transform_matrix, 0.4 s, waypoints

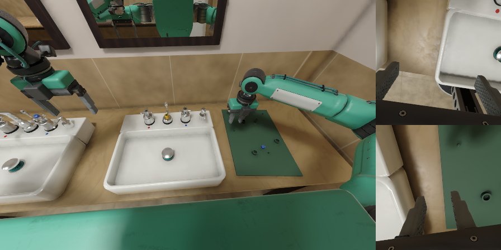R 515 -267 176, 0 0 -100, 0 -100 0, 36. L 446 332 351, 0 0 -100, 0 -100 0, 110. Base. Camera 131 -6 629, 63 -5 -77, -8 -100 0
right matrix: 1.000 0.002 0.000 0.515 0.002 -1.000 0.001 -0.267 0.000 -0.001 -1.000 0.176; gripper: 0.036
left matrix: 1.000 -0.001 -0.002 0.446 -0.001 -1.000 0.004 0.332 -0.002 -0.004 -1.000 0.351; gripper: 0.110
base: 0.000 0.000 0.000

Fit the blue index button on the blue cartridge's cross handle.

right matrix: 1.000 0.002 -0.002 0.461 0.002 -1.000 -0.001 -0.406 -0.002 0.001 -1.000 0.126
left matrix: 1.000 -0.001 -0.002 0.446 -0.001 -1.000 0.006 0.332 -0.002 -0.006 -1.000 0.351
